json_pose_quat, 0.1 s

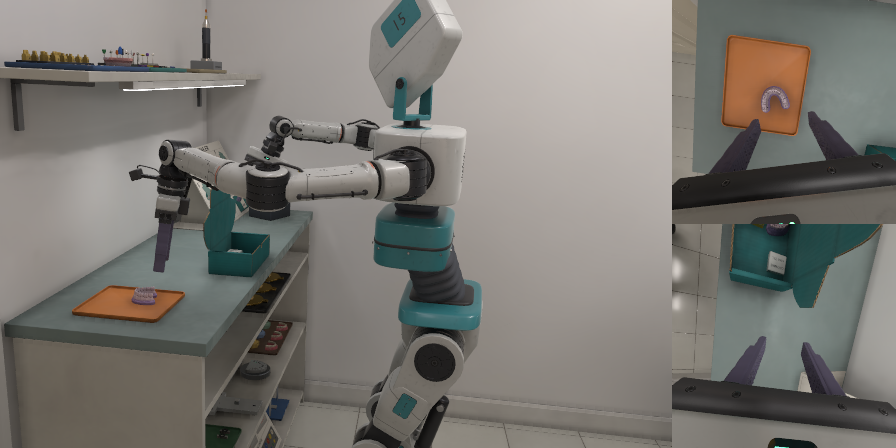R 590 -238 137, 32 18 -93, 93 11 34, 60. L 605 303 97, 14 5 -99, 38 -93 0, 81. Base. Camera -103 1579 547, 21 -95 -24, -97 -23 4
{"right": {"position": [0.590, -0.238, 0.137], "rotation": [0.065, 0.645, 0.741, 0.176], "gripper": 0.060}, "left": {"position": [0.605, 0.303, 0.097], "rotation": [0.012, -0.979, -0.191, -0.073], "gripper": 0.081}, "base": [0.000, 0.000, 0.000]}

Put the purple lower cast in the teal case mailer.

{"right": {"position": [0.591, -0.238, 0.137]}, "left": {"position": [0.624, 0.324, 0.084], "rotation": [0.016, -0.977, -0.200, -0.076]}}
